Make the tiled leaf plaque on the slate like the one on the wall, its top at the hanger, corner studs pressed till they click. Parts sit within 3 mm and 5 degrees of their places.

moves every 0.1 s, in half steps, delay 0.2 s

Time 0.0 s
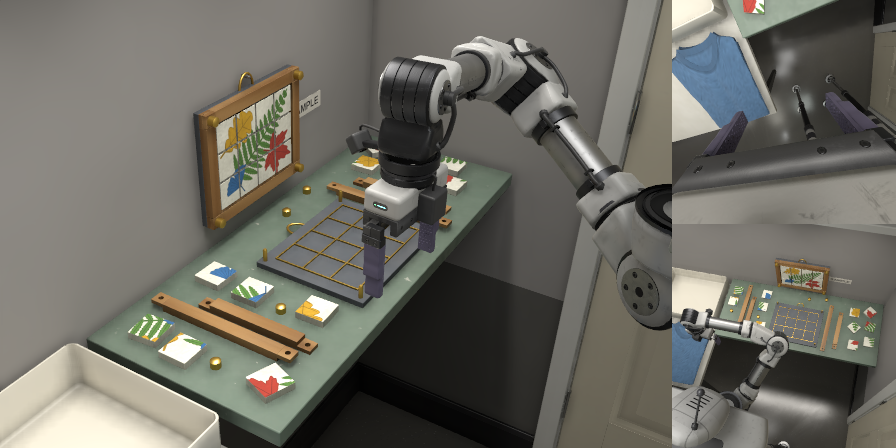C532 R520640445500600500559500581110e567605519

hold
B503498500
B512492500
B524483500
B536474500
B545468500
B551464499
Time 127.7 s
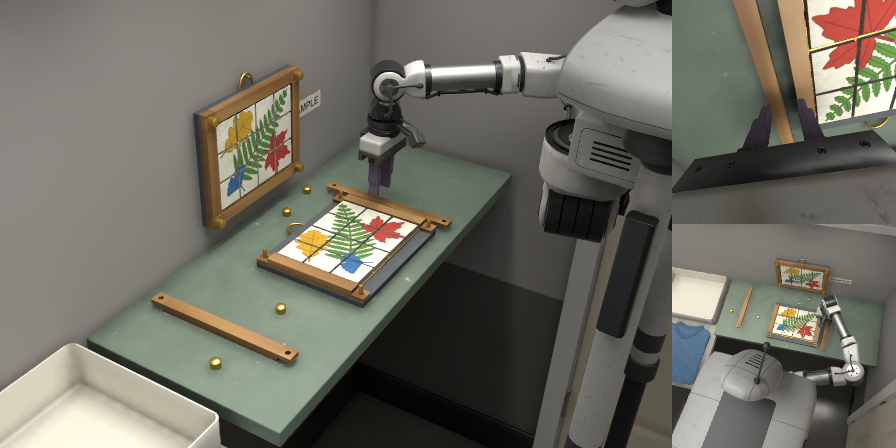C532 R525697599500600500446500416036e615632586

R502510502500500500500
R500508500
hold
hold
hold
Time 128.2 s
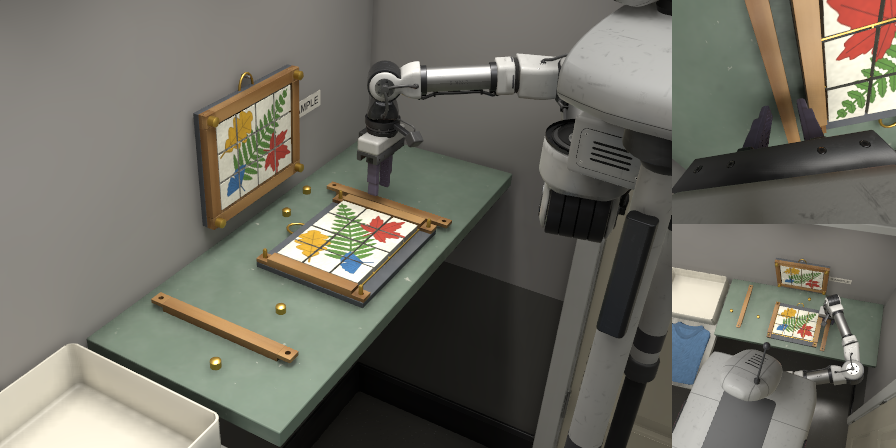C532 R525699600501600500446500416036e614633586

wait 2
R500512500
R500522500
R500530500
R500528500
R500522500
R500514500
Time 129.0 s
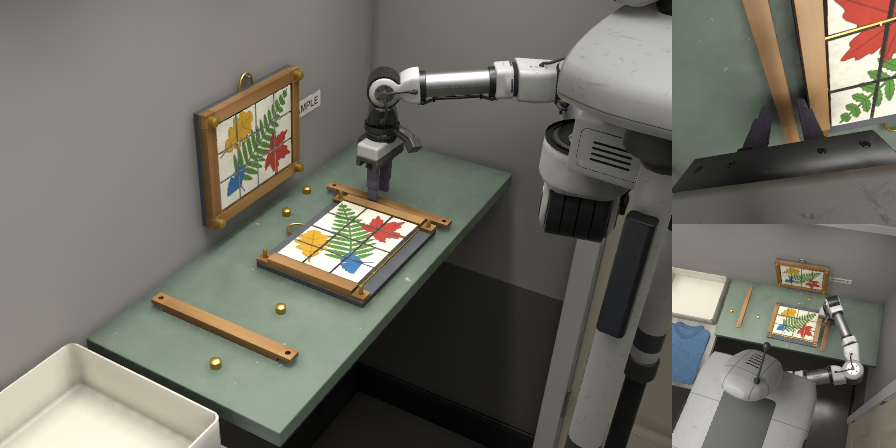C532 R525703600501600500446500416036e614635587

hold
hold
hold
R500500500500500500477
hold
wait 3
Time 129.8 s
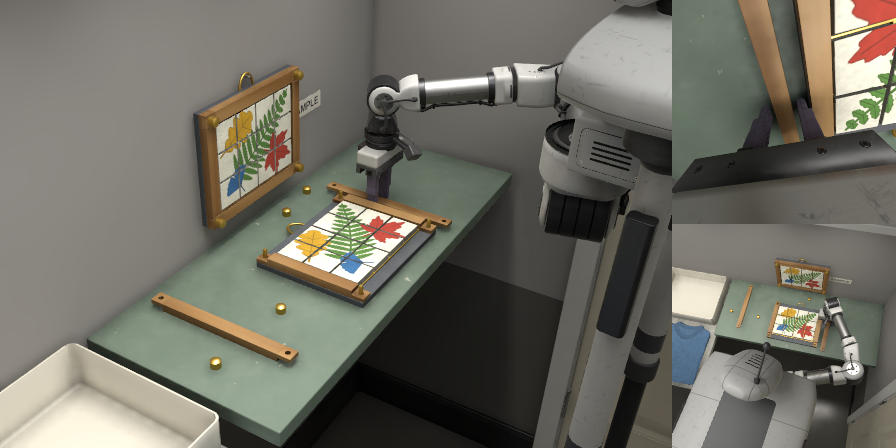C532 R525706600500600500446500416036e614636587

hold
hold
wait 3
R500488500
R500474498
R500448498500498500500
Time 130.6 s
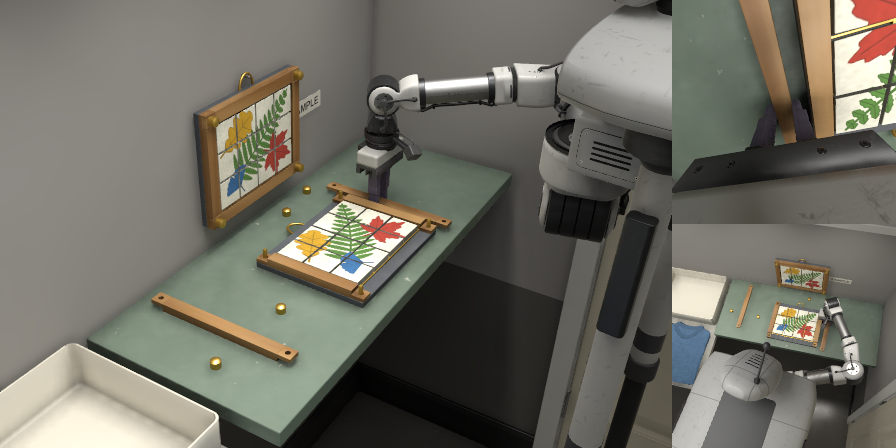C532 R525705600500600500446500416023e614636587

R496432494500494500500
R483442485500480500500
R467464473500464500500
R452486462500446500500
R444496452500434500500
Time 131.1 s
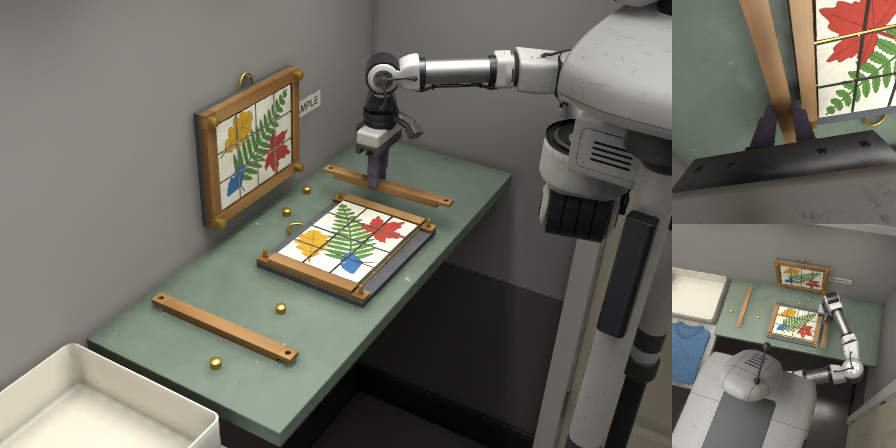C532 R522693597500600500457500410023e612630586

R438500447500428500500
R436500447500428500500
R436500447500428502500
R438500447500428502500
R438498447500428502500
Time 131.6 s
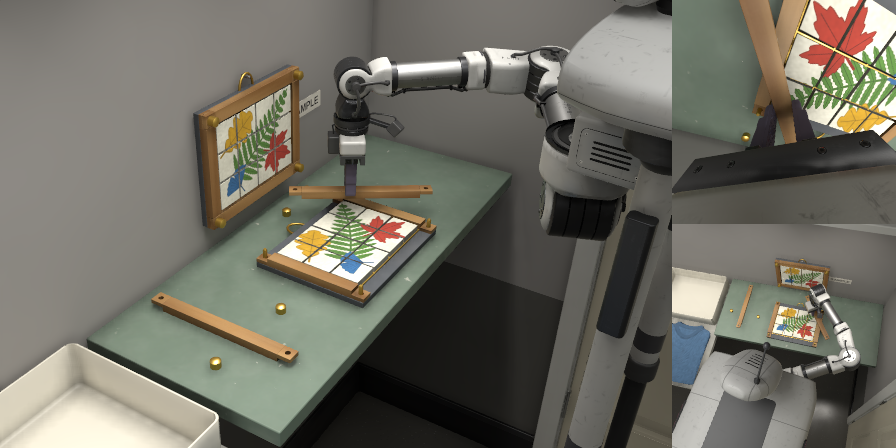C532 R507692585501600500517500401023e597631589

R438498447500428500500
R438500449500428500500
R440502451500432500500
R450508458500444502500
R463514468500458502500
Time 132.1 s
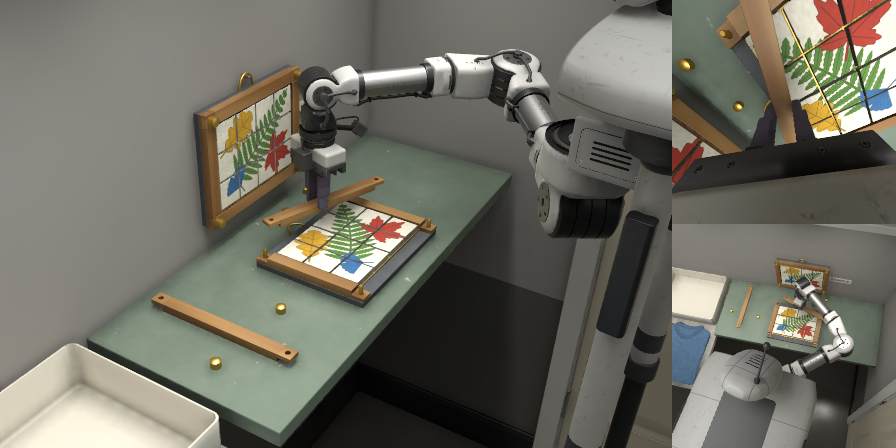C532 R491692571501600500572500431023e579633588

R479516483500476500500
R492512494500490500500
R498510500
R500506500
R500504498500500500500
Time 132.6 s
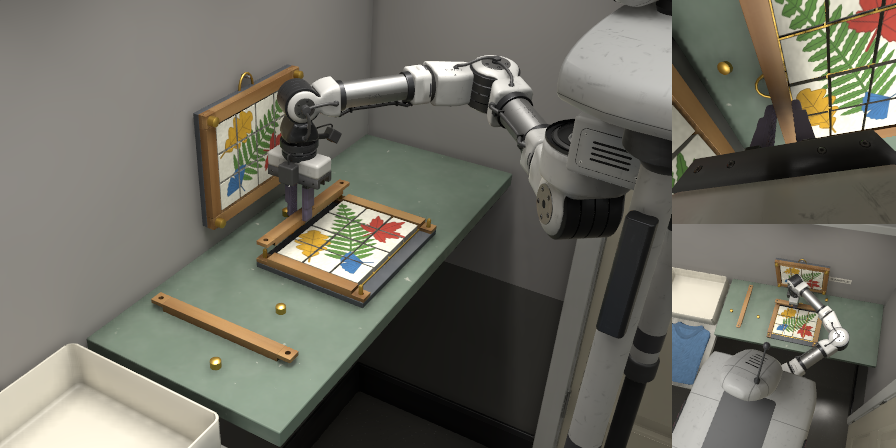C532 R486696567500600500585500447023e574635587

hold
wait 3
R500500502
R498500504
R496502504
R498504502
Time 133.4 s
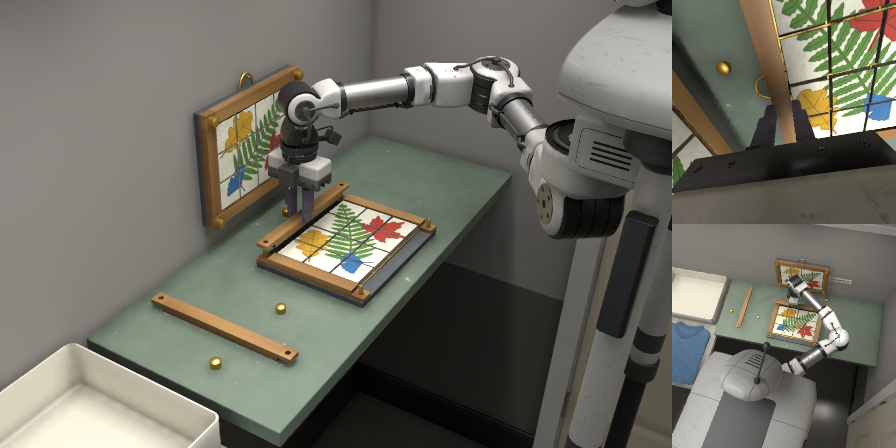C532 R485696567500600500585500447023e574636587

R500506500
R500508500
R500512500
R500512500
R500512500
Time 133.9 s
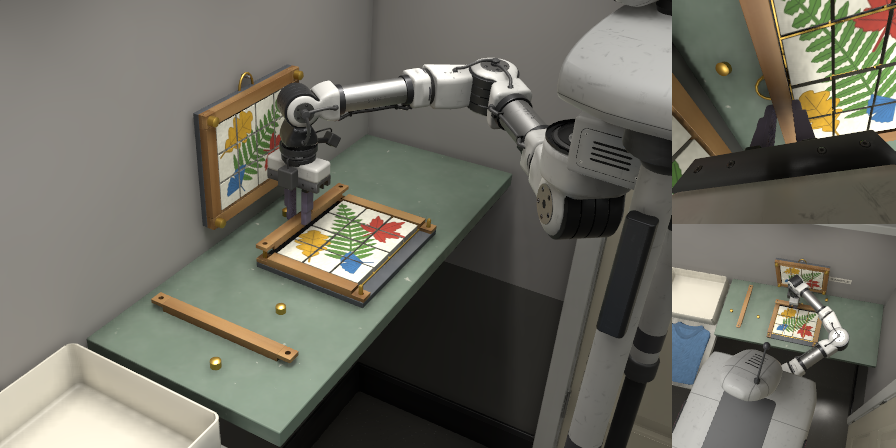C532 R485699567500600500585500447023e573636587

R500512500
R500512500
R500510500
hold
hold
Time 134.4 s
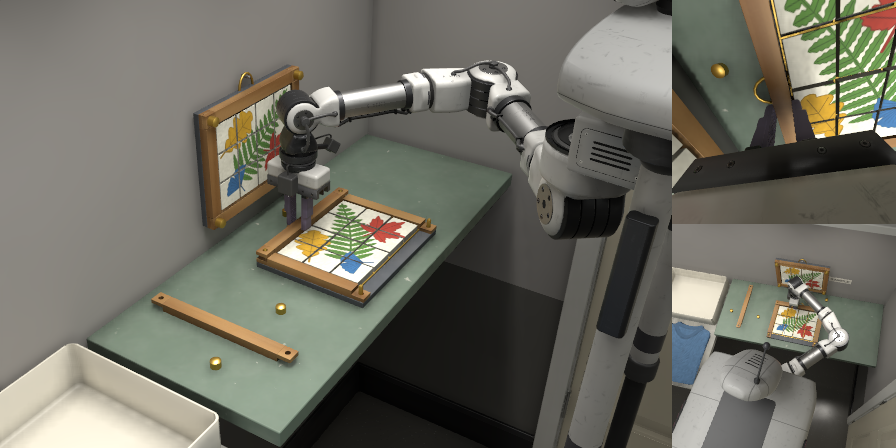C532 R485701567500600501585500447023e573638587

hold
R498502498
R496502498
hold
hold
hold
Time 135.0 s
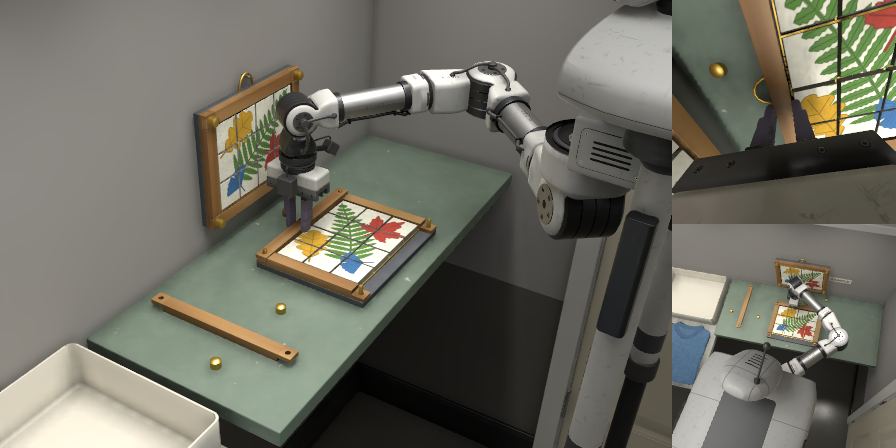C532 R485702567501600501585500447023e573638587

R498500500500500500513
hold
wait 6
R500490500
R500482496500502500500
R493474484500510500500
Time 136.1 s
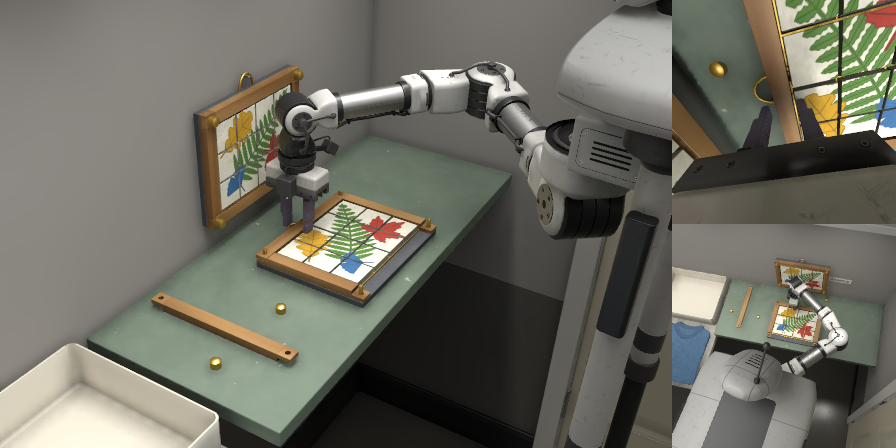C532 R485701567501600501585500447036e572638587

R482474465500522500500
R467482433500544500500e451492486
R452494404500564500500e431496479
R443502384498578498500e415494470
R439500379498584498500e404494460
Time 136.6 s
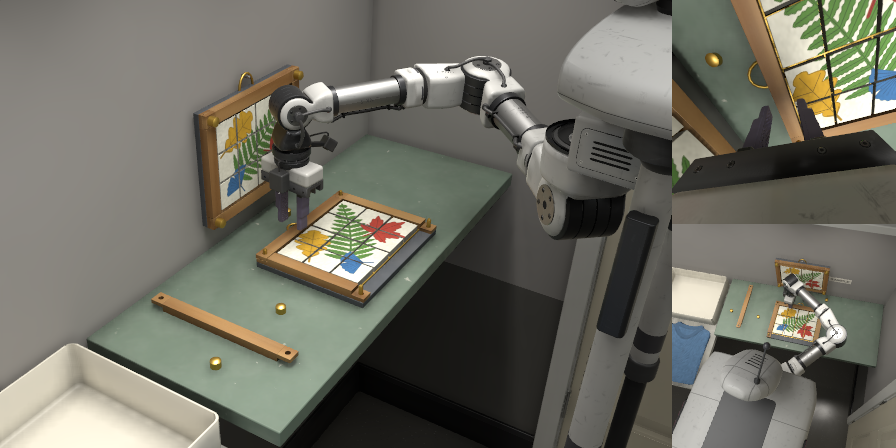C532 R479696555500600500566500425036e564635585

R438500377500586498500
R436500375500584500500
R436500375500584500500
R438500377500584500500
R443500384500580500500
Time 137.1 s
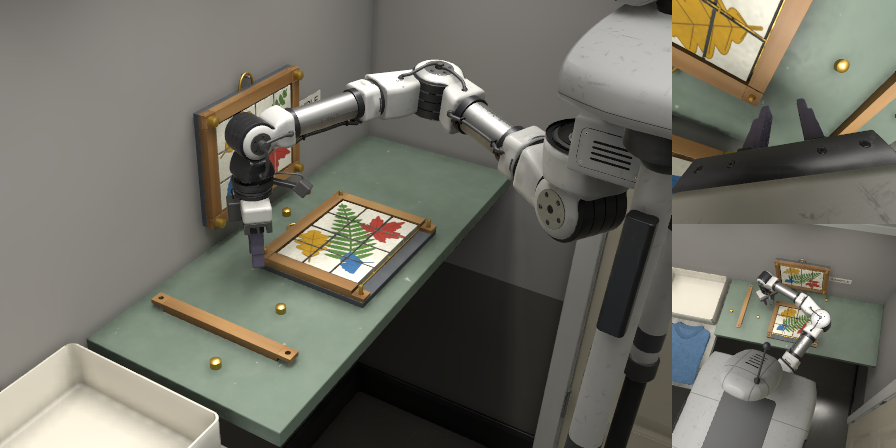C532 R464696526501600500507500400036e539633571

R449500398500572500500
R463502430500550500500
R478506461500528500500
R491506484500512500500
R498506496
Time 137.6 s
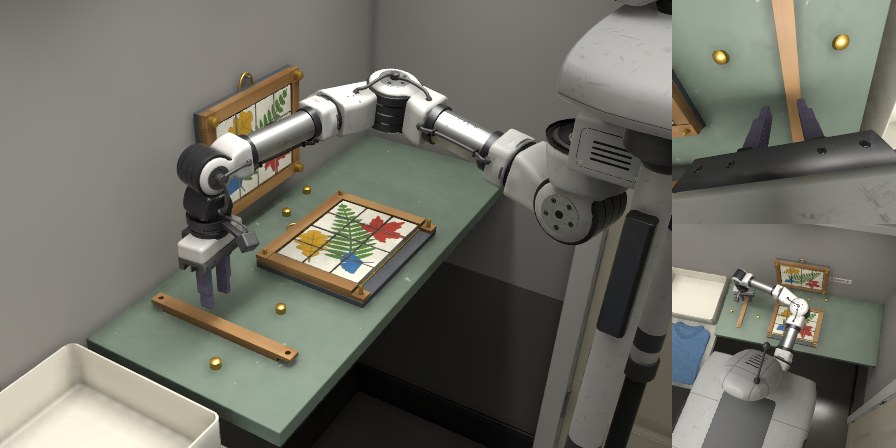C532 R452697502501600500451501413036e523632556

R500506500
R500508500
hold
hold
hold
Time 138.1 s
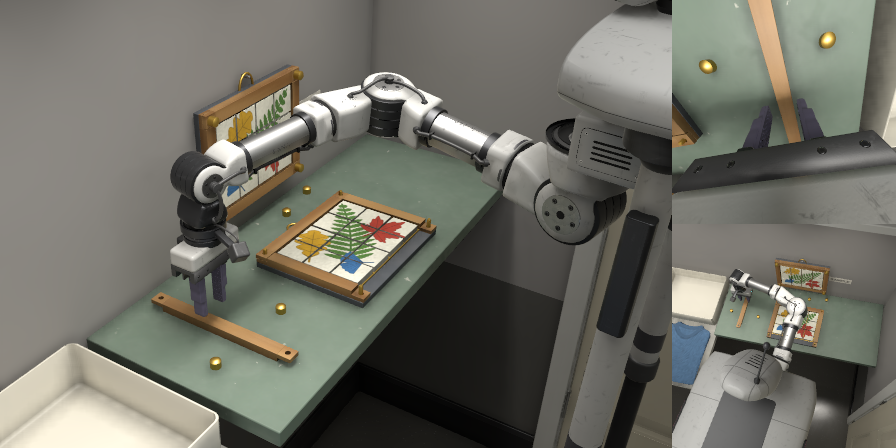C532 R452698500501600500448500414036e523632556

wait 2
R500510500
R498522500
R498530500
R500530500
R500522498
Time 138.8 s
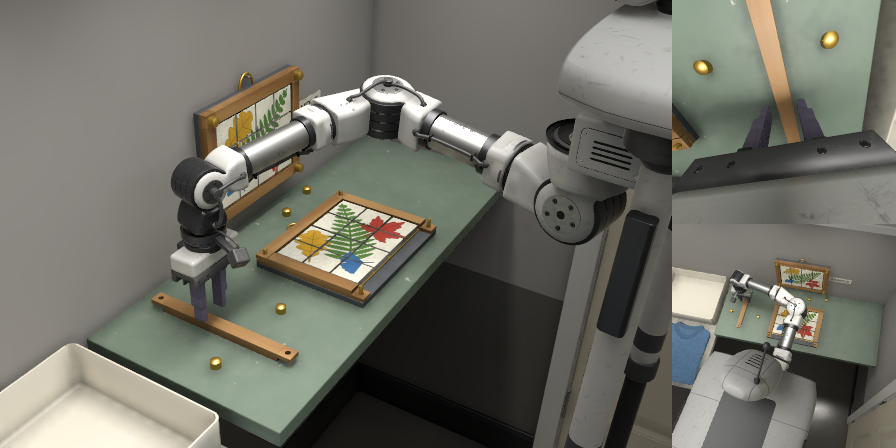C532 R451702501501600500448500414036e522634556

R500514498
R500506500
hold
hold
R500500500500500500477
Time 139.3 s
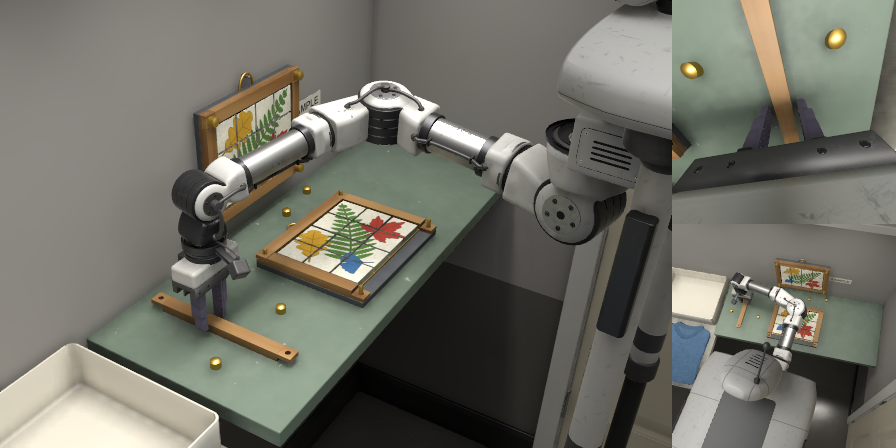C532 R451705500501600500448500414036e522636556

hold
hold
hold
hold
hold
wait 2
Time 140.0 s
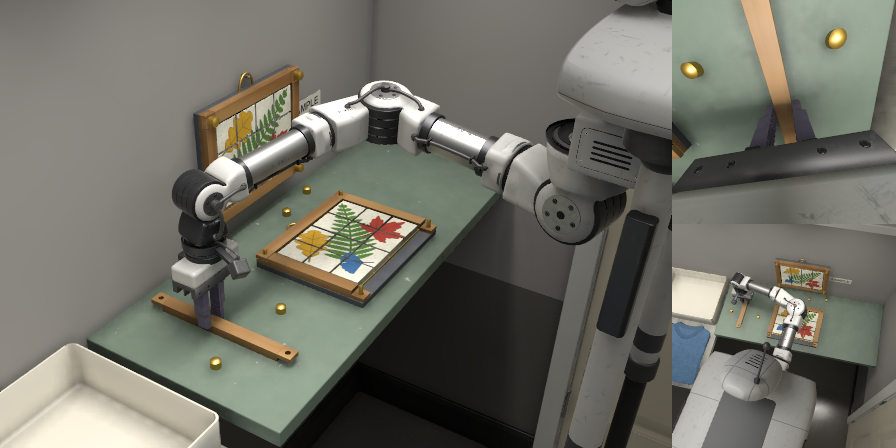C532 R451705500501600500448500414023e522636556

R500488500
R502474500
R504450500500498500500
R510434504498494500500
R533440517500480500500
R562464533500464500500
R592486548500448500500e573496571
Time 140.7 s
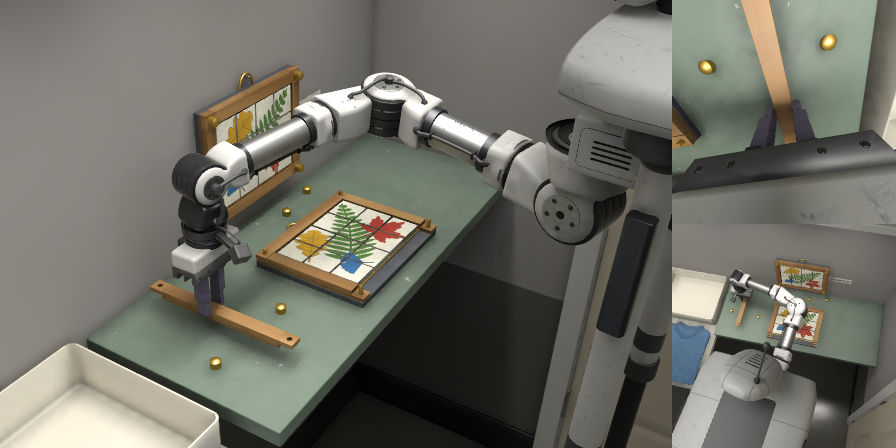C532 R453695501500600500451500413023e525630558

R611496559500438500500
R621500563500430500500
R625500563500428500500
R625500563500428498500
R625502565500428498500
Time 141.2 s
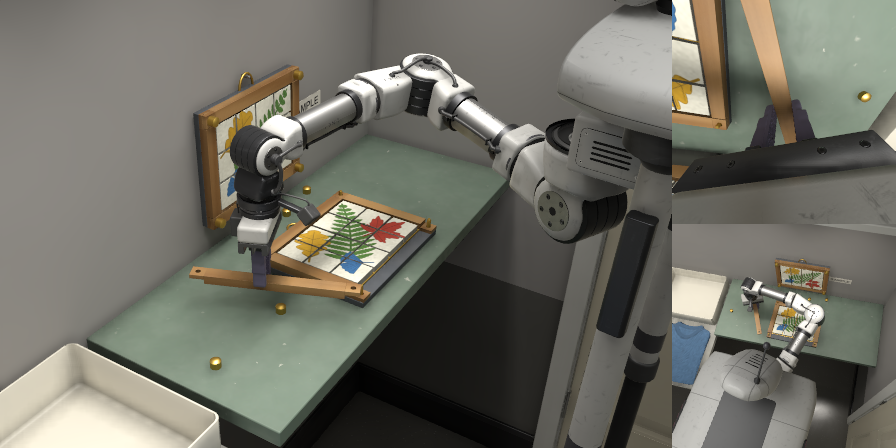C532 R478692514500600500500500400023e548629577

R623502565500428498500
R623502565500428500500
R623500563500428500500
R619502561500432498500
R598508550500444498500
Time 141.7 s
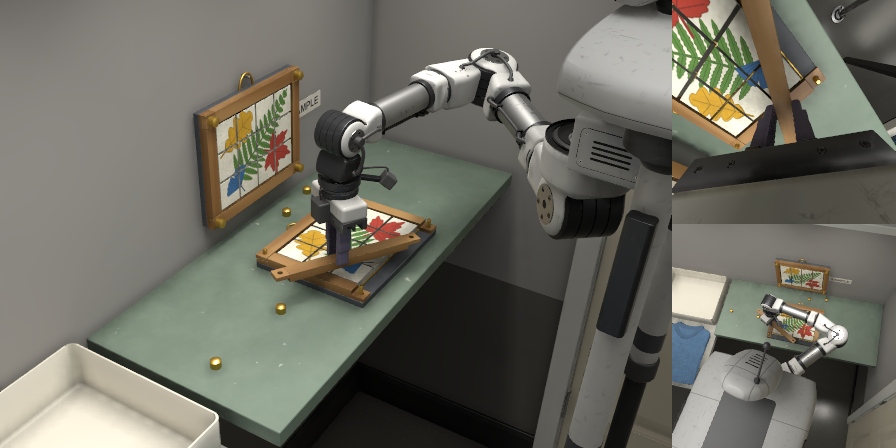C532 R509692530500600500559500419023e583633589

R572514537500458498500
R541516522502474500500
R517514511
R504510502
R500508500
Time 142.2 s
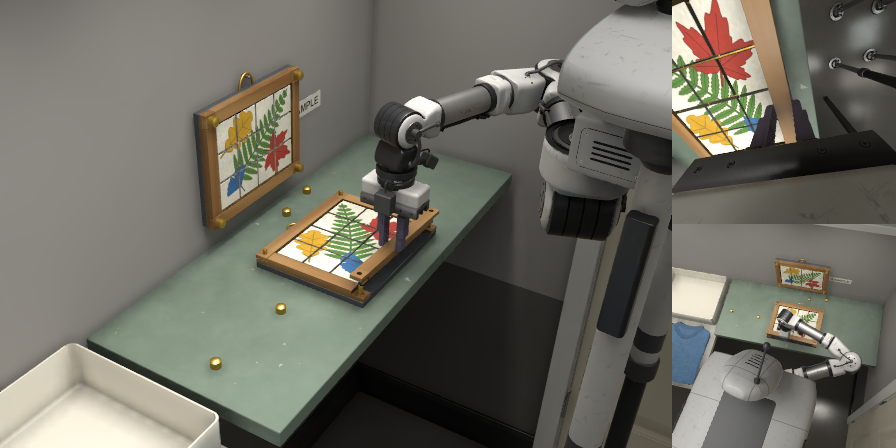C532 R528694540500600500585500447023e605638589

hold
hold
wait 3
R498500500
R496502498
hold
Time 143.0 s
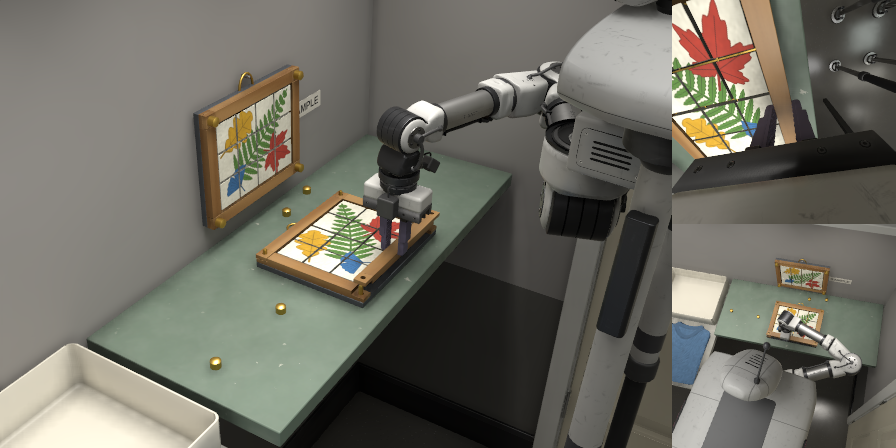C532 R528696540500600501585500447023e604638589

R498504498
R500506500
R500508500
R500510500
R500512500
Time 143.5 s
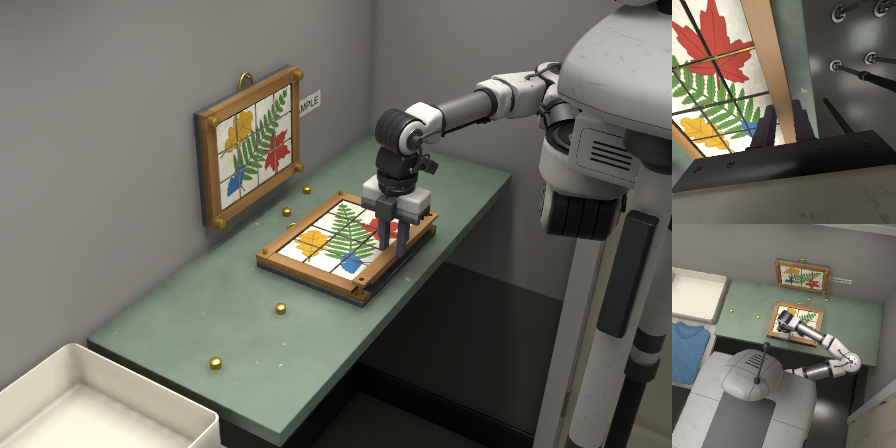C532 R528697540500600501585500447023e604639589

R500512500
R500512500498500500500
R500512500
R500512500e500512500
Re498512500
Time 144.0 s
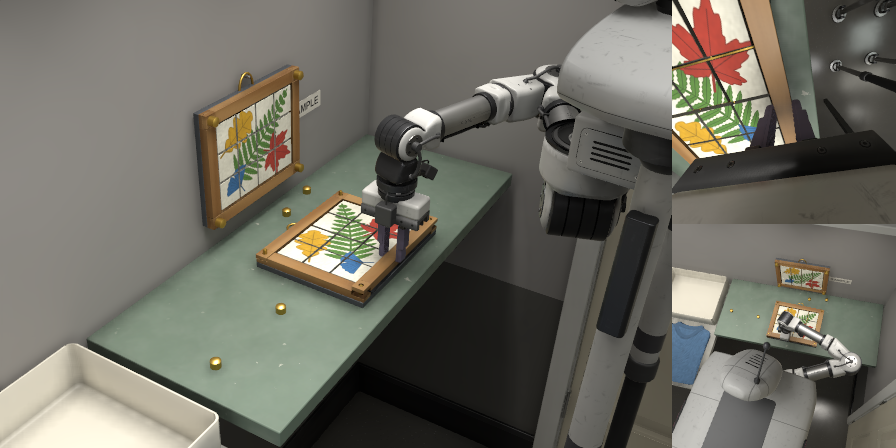C532 R528700540500600500585500447023e604640589

hold
hold
hold
R500500500500500500513
hold
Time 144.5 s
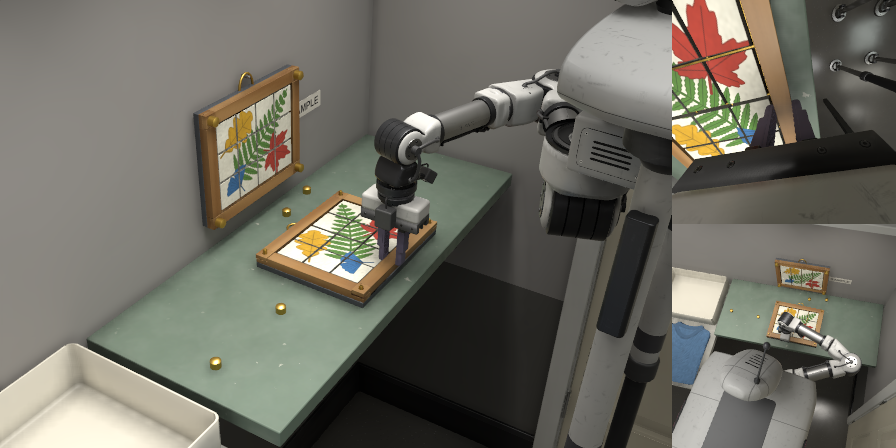C532 R528701540500600500585500447023e604642589

hold
hold
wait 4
R500490500
R498480498500498500500
R481474489500488500500
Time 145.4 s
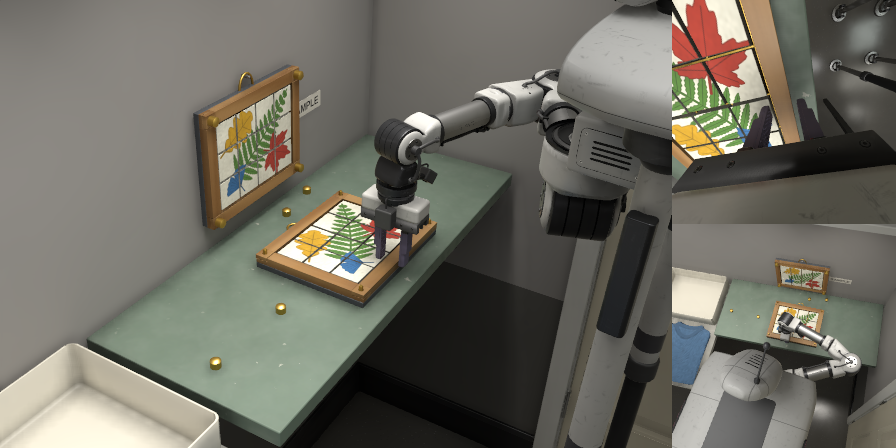C532 R528701540500600500585500447036e604642589

R461476476500472500494
R426486457500450500500
R397496440500432500500
R379500429500420500500
R375500425500414502500
